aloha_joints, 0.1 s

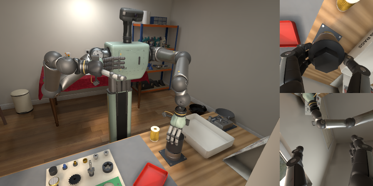R joints 27 57 14 116 -63 34 -3, 506 -222 514, 33 94 -7, -92 34 20, 126, tips 0 -75 145, 23 74 147, 0 74 147, -23 74 147. L joints 98 1 -115 55 -73 20 82, 648 41 144, 1 0 -100, -45 89 -1, 84, tips 0 51 145, 23 -46 146, 0 -50 146, -23 -43 146. Torso joints 770. Base. Camera 1136 -472 710, -80 44 -42, 47 88 5
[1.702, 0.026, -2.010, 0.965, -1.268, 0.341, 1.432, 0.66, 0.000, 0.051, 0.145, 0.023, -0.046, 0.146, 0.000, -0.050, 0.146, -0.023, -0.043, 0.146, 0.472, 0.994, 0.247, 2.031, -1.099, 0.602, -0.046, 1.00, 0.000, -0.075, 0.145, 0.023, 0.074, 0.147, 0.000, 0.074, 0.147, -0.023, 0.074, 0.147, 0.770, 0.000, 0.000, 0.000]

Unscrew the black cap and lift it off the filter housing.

[1.708, 0.026, -2.003, 0.976, -1.281, 0.337, 1.901, 0.55, 0.000, 0.007, 0.135, 0.023, -0.022, 0.144, 0.000, -0.025, 0.145, -0.023, -0.020, 0.143, 0.480, 0.996, 0.246, 2.030, -1.100, 0.603, -0.040, 1.00, 0.000, -0.075, 0.145, 0.023, 0.074, 0.147, 0.000, 0.074, 0.147, -0.023, 0.074, 0.147, 0.767, 0.000, 0.000, 0.000]
